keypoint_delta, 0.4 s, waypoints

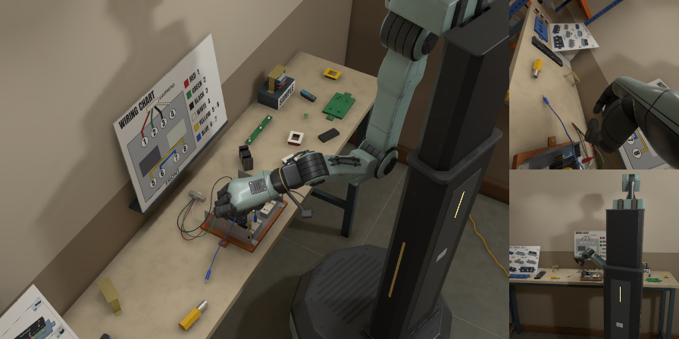R -67 1331 1091, -50 84 20, -83 -39 -40, 4, tips 22 40 129, 24 73 131, 8 53 89, -13 48 79. Base. Camera 1472, 0 73 69, 100 0 0

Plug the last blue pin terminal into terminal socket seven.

R454517460552520488554528508t500500500i500500500m500500500r500501500 B500500500
